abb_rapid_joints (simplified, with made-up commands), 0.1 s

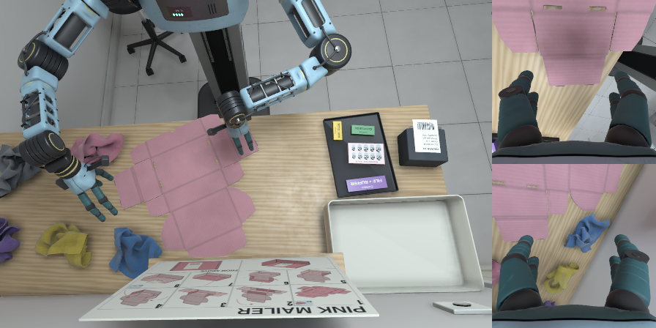R joints 74 47 -60 76 75 -80 -1, 635 -280 1016, 36 18 -92, 83 39 40, 112, tips 19 -66 131, 19 66 131, -19 66 131, -19 -66 131. L joints 64 36 -76 106 74 -94 89, 414 95 891, -8 -3 -100, -93 -36 9, 112, tips 19 66 131, 19 -66 131, -19 -66 131, -19 66 131. Torso joints 711. Base. Camera 783 187 1793, -27 -7 -96, 3 100 -9
T_ROB_R: MoveAbsJ [73.6,46.5,-60.4,76.1,75.1,-80.4,-0.7], v10, fine, tool0;
T_ROB_R: g_MoveTo 111.7;
T_ROB_R: Set_thumb [18.6,-66.0,131.1];
T_ROB_R: Set_index [18.6,66.0,131.1];
T_ROB_R: Set_middle [-18.6,66.0,131.1];
T_ROB_R: Set_ring [-18.6,-66.0,131.1];
T_ROB_L: MoveAbsJ [64.1,35.6,-76.3,106.3,74.3,-94.0,88.9], v10, fine, tool0;
T_ROB_L: g_MoveTo 111.7;
T_ROB_L: Set_thumb [18.6,66.0,131.1];
T_ROB_L: Set_index [18.6,-66.1,131.0];
T_ROB_L: Set_middle [-18.6,-66.1,131.0];
T_ROB_L: Set_ring [-18.6,66.0,131.1];
Set_torso [711.3];
Set_base [0.0,0.0,0.0];

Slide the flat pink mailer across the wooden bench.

T_ROB_R: MoveAbsJ [72.1,42.1,-62.4,68.8,72.1,-94.2,-0.8], v400, fine, tool0;
T_ROB_R: Set_thumb [18.6,-65.8,131.2];
T_ROB_R: Set_index [18.6,65.7,131.2];
T_ROB_R: Set_middle [-18.6,65.7,131.2];
T_ROB_R: Set_ring [-18.6,-65.7,131.2];
T_ROB_L: MoveAbsJ [64.1,35.6,-76.3,106.4,74.4,-94.0,88.9], v10, fine, tool0;
T_ROB_L: Set_thumb [18.6,66.1,131.0];
T_ROB_L: Set_ring [-18.6,66.1,131.0];
Set_base [0.0,0.1,0.0];
